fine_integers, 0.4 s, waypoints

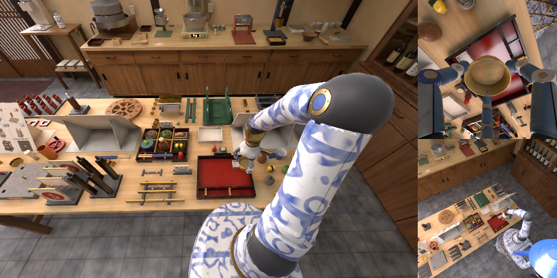R 411 -36 168, -1 -2 -100, -49 87 -1, 65, tips 0 -40 147, 36 20 146, -36 20 146. Base. Camera 16 149 825, 63 -2 -77, -3 -100 0
41054,-3631,16791,7895,-30241,231,6529,0,-4032,14655,3591,1985,14636,-3556,1956,14644,0,0,0

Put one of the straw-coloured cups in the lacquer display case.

47239,3815,13638,9706,-29797,257,5054,0,-3143,14488,2498,1223,14353,-2617,1299,14437,5,5,0
